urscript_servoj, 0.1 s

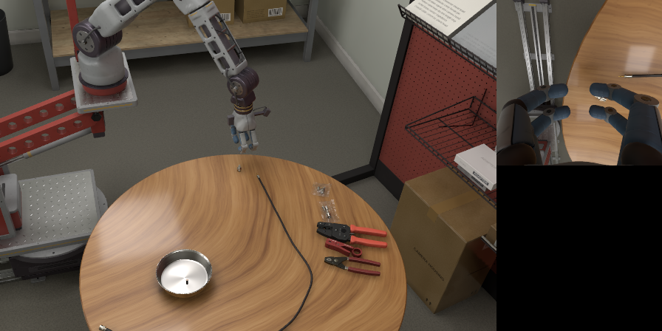R joints 47 42 100 3 35 39, 702 -423 59, 5 -1 -100, 4 -100 2, 28, tips 18 -22 130, 18 22 130, -18 22 131, -18 -21 131. Torso joints 366. Camera 230 -1805 1256, 25 71 -66, 95 -30 5
servoj([0.8191, 0.7361, 1.7523, 0.0445, 0.6120, 0.6724])
rq_move(199)
set_thumb([0.018, -0.022, 0.130])
set_index([0.018, 0.022, 0.130])
set_middle([-0.018, 0.022, 0.131])
set_ring([-0.018, -0.021, 0.131])
set_torso([0.366])

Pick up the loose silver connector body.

servoj([0.8262, 0.7482, 1.7404, 0.0409, 0.6181, 0.5023])
rq_move(198)
set_index([0.018, 0.022, 0.131])
set_ring([-0.018, -0.021, 0.130])
